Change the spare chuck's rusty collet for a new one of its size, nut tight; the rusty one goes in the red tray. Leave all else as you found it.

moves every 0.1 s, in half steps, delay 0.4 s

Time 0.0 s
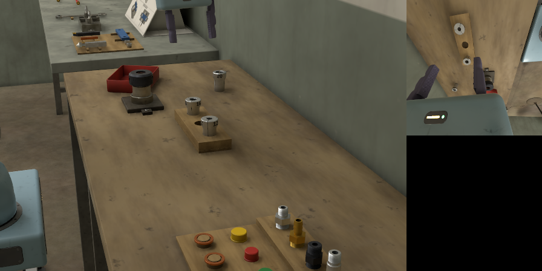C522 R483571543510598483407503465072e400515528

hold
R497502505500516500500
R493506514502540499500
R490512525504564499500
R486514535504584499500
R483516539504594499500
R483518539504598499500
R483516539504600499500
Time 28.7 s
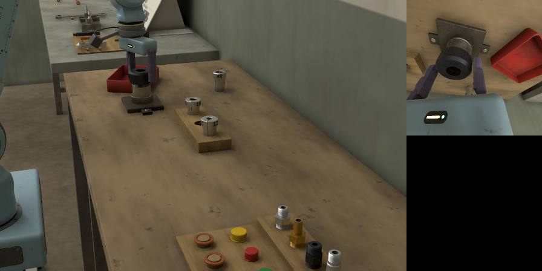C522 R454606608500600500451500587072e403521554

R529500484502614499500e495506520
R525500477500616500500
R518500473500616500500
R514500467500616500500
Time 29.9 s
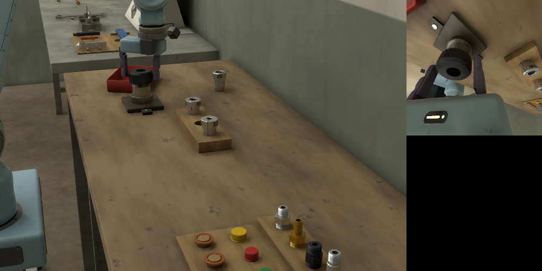C522 R465607597500600500587500451072e397522562

R487500499500548500500
R488502501500544500500e479506516
R488502501498542501500e466518542
R488500501498534501500e464522551
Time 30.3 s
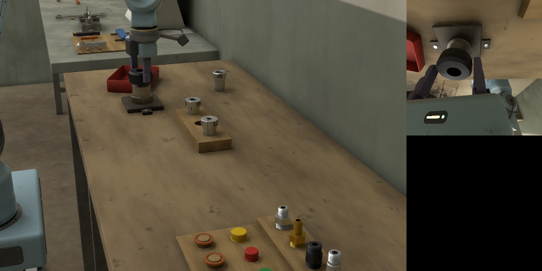C522 R461606593500600500534500406072e391522564

Re477514531
R499500498500504500500
hold
hold
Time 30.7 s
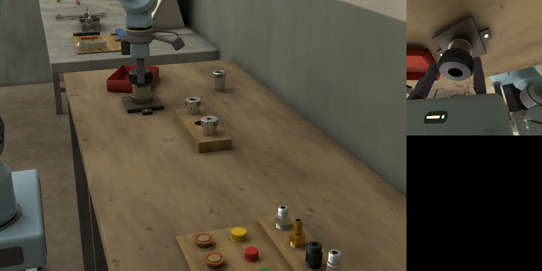C522 R458607593500600500501500400072e385525571

R501500504500500500460e496504507
R502500506500492500460e497506511
R512500505500450500460
R524500506502406499460
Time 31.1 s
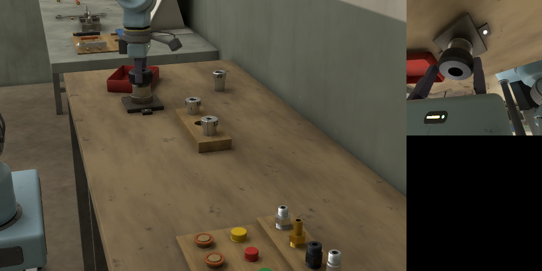C522 R457607593500600500497500400072e384526572

R528500513502386499490
R525500518502382499490
R521500524502382499490
R515500527502380501500
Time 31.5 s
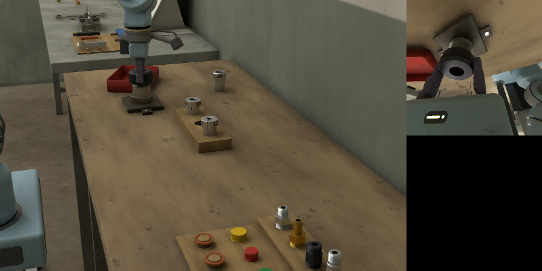C522 R459606593500600500522500402057e388525571

R510500530502380501500
R504500530502384501500
R498500532501382502500
R491500529501382502500
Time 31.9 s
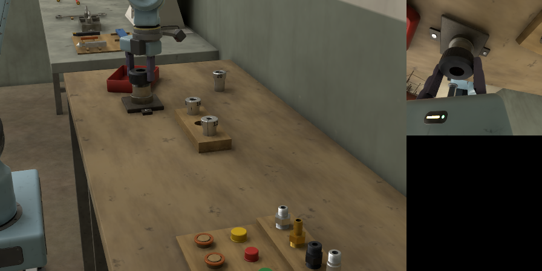C522 R464606597500600499590499456057e396524566

R484500527501382502500
R481500522501384502500
R477500516499384502500
R474500511499386502500
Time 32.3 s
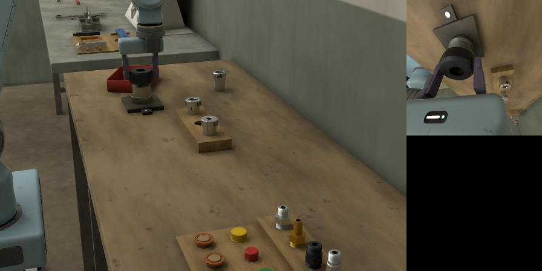C522 R464606604501600500591499542057e400523563

R472500505499386502500
R473500499499388502500
R475500492498390501500
R478500487498390501500
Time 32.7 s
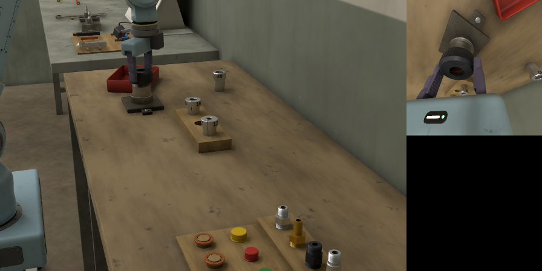C522 R459606608501600501525499597057e402522558

R483500484498396501500
R487500481498396501500
R490500478500396500500
R496500476500400500500
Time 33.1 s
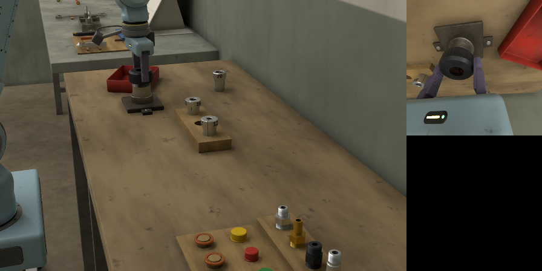C522 R454606607500600501444499583057e401520553

R500500477500402500500
R504500476500404500500
R509500479500406500500e497496490
R511500480500408500500
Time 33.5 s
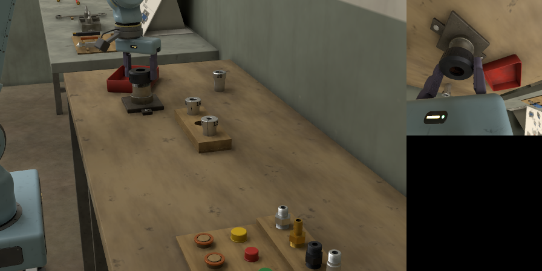C522 R450606602500600500402500520057e401518547

R516500483500408500500
R519500485498406501500
R522498488498406501500
R523498492498408501500
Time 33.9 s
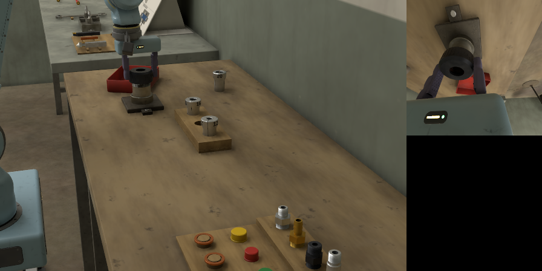C522 R451606597500600500414500450057e401517544

R522498496501418502500
R516496500501440502500
R513496501502456499500
R511498501502458499500
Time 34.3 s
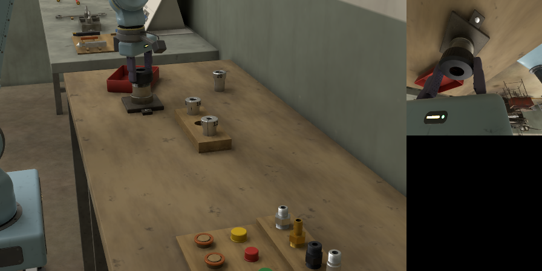C522 R455606594500600500468500405057e404518543

R511498503500458500500
R511496503500462500500e514504492
R507496502502478499500e512502491
R502498501502492499500
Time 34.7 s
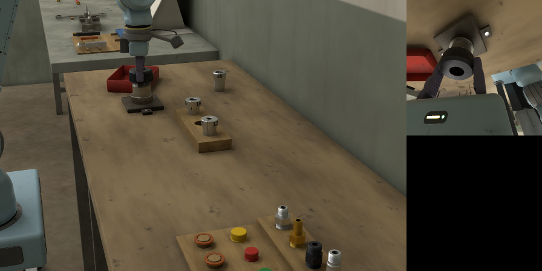C522 R458606593500600500512500401057e406518542

hold
hold
R502476499
R504454501500502500500
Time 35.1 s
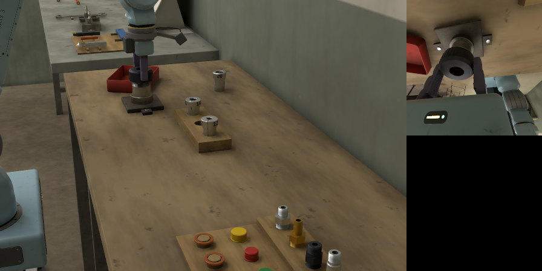C522 R460605594500600500535500406057e408519541

R516452498500504500500
R531466494500508500500
R559486489500514500500e542514493
R581506487500518500500
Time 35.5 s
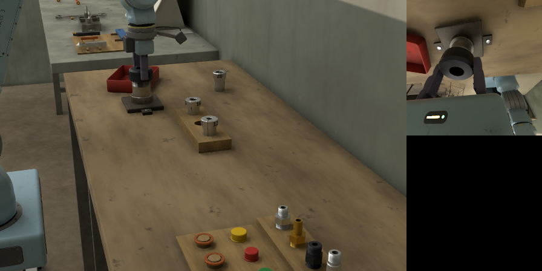C522 R460602594500600500535500406057e408518539

R595530485500522500500
R589546485500524500500
R571566488500516500500
R553582490
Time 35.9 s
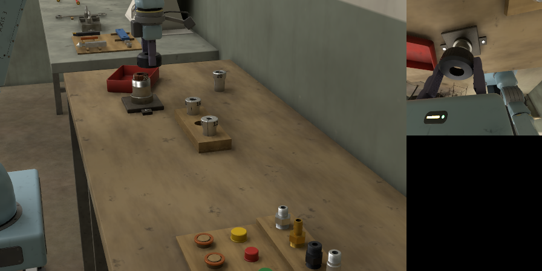C522 R470596592500600500527500404057e417521538

R530580496501502498500
R512566499
R500544500
R498528501
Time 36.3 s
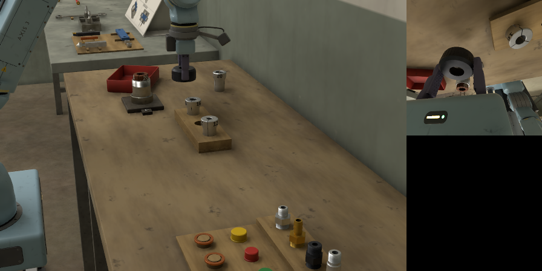C522 R488609589499600500514500401057e431529540

R498512501
hold
hold
R500500500500500500500
